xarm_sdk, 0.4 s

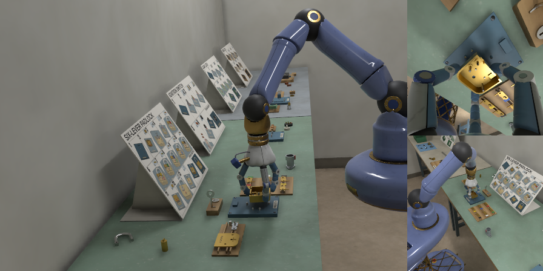R 480 -18 53, 0 -1 -100, -6 -100 1, 64, tips 0 -39 146, 35 20 146, -35 20 146. Base. Camera 857 1297 617, -16 -95 -27, -98 20 -10
arm.set_servo_cartesian([479.5, -17.7, 53.0, 179.3, -0.1, -3.4])
arm.set_gripper_position(383)
arm.move_thumb(0.0, -39.5, 146.3)
arm.move_index(35.3, 20.2, 146.2)
arm.move_middle(-34.6, 20.1, 146.0)
base.move(0.0, 0.0, 0.0)

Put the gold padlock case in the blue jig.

arm.set_servo_cartesian([480.1, -16.5, 48.9, 179.8, -0.5, -3.7])
arm.set_gripper_position(294)
arm.move_thumb(0.0, -28.2, 143.7)
arm.move_index(17.5, 11.9, 141.3)
arm.move_middle(-18.8, 12.5, 142.0)
base.move(0.0, -0.1, 0.0)
